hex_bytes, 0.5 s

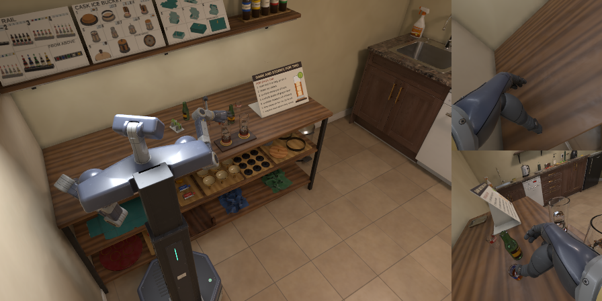R -52 1202 1696, 13 61 78, 99 -3 -15, 62, tips 14 8 124, 24 86 125, 6 85 125, -10 40 66, -22 40 59. L -808 1265 1091, 3 100 2, 45 1 -89, 96, tips 15 12 123, 21 -106 124, 4 -106 125, -13 -107 122, -28 -104 102. Base. Camera 1328, -2 67 74, 100 3 0

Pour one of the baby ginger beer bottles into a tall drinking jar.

7EB9528C17108D5907593800800800800800800800800800800800800800800800800800800800800800000800800800800800800800800800800800800800800800800800800
